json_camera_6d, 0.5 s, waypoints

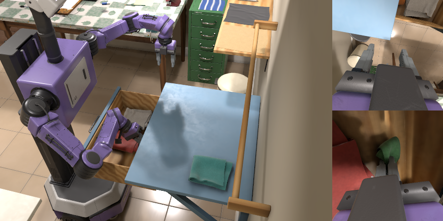R -102 164 1580, 67 64 38, 70 -36 -62, 8. L 0 -238 1588, 3 72 70, -96 -16 21, 61. Base. Camera 1865, -3 -72 -70
{"right": {"position": [-0.102, 0.164, 1.580], "rotation": [0.258, -0.677, 0.689, 0.698, -0.363, -0.617], "gripper": 0.008}, "left": {"position": [0.000, -0.238, 1.588], "rotation": [-0.260, 0.678, -0.687, -0.965, -0.158, 0.209], "gripper": 0.061}, "base": [0.000, 0.000, 0.000]}

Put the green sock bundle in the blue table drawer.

{"right": {"position": [-0.105, 0.162, 1.579], "rotation": [0.257, -0.677, 0.690, 0.717, -0.344, -0.606], "gripper": 0.032}, "left": {"position": [0.000, -0.238, 1.588], "rotation": [-0.260, 0.678, -0.687, -0.965, -0.158, 0.209], "gripper": 0.061}, "base": [0.000, 0.000, 0.000]}
